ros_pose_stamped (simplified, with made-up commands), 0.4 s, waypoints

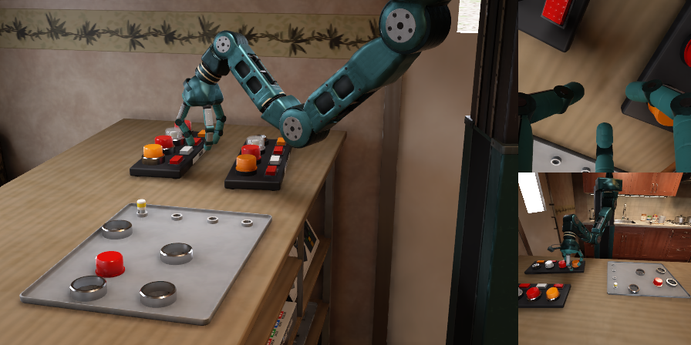R 499 -323 947, 0 0 -100, -97 23 0, 49, tips 0 -32 153, 28 16 153, -28 16 152. Base. Camera 390 1317 1405, -1 -95 -31, -100 2 -1
pose: {position: {x: 0.4995, y: -0.3229, z: 0.9474}, orientation: {x: 0.620, y: -0.784, z: 0.001, w: 0.001}}
gripper: {position: 0.0486}
thumb: {thumb_x: 0.0000, thumb_y: -0.0322, thumb_z: 0.1526}
index: {index_x: 0.0285, index_y: 0.0164, index_z: 0.1525}
middle: {middle_x: -0.0283, middle_y: 0.0163, middle_z: 0.1522}
base: {forward: 0.0000, left: 0.0000, turn_left: 0.000}

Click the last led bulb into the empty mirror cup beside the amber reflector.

pose: {position: {x: 0.5802, y: -0.1767, z: 0.9376}, orientation: {x: 0.758, y: -0.653, z: 0.003, w: 0.002}}
gripper: {position: 0.0484}
thumb: {thumb_x: 0.0000, thumb_y: -0.0318, thumb_z: 0.1526}
index: {index_x: 0.0290, index_y: 0.0172, index_z: 0.1523}
middle: {middle_x: -0.0284, middle_y: 0.0164, middle_z: 0.1522}
base: {forward: -0.0001, left: 0.0000, turn_left: 0.000}
